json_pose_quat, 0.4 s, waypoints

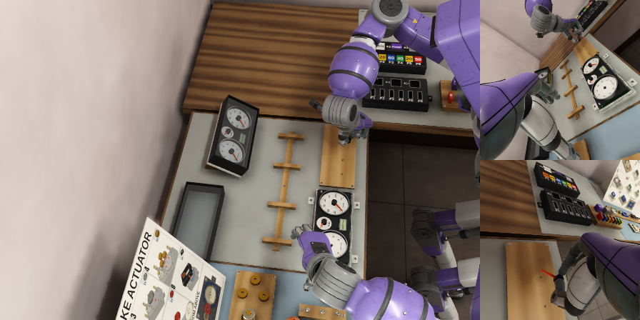R 426 -106 817, 6 8 -99, -59 -80 -10, 2, tips 17 34 106, 18 57 109, 6 45 63, -10 43 56. L 496 333 922, 30 -9 -95, -17 97 -14, 95, tips 15 8 124, 21 -102 126, 4 -102 125, -12 -103 122. Camera 472 863 1996, 17 -58 -80, -98 -20 -6
{"right": {"position": [0.426, -0.106, 0.817], "rotation": [0.050, -0.948, 0.315, -0.015], "gripper": 0.002, "thumb": [0.017, 0.034, 0.106], "index": [0.018, 0.057, 0.109], "middle": [0.006, 0.045, 0.063], "ring": [-0.010, 0.043, 0.056]}, "left": {"position": [0.496, 0.333, 0.922], "rotation": [0.145, -0.096, 0.983, -0.059], "gripper": 0.095, "thumb": [0.015, 0.008, 0.124], "index": [0.021, -0.102, 0.126], "middle": [0.004, -0.102, 0.125], "ring": [-0.012, -0.103, 0.122]}}

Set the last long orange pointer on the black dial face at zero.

{"right": {"position": [0.430, -0.048, 0.816], "rotation": [0.051, -0.998, 0.044, 0.000], "gripper": 0.000, "thumb": [0.018, 0.039, 0.103], "index": [0.020, 0.050, 0.105]}, "left": {"position": [0.495, 0.333, 0.923], "rotation": [0.145, -0.098, 0.983, -0.060], "index": [0.021, -0.102, 0.125]}}
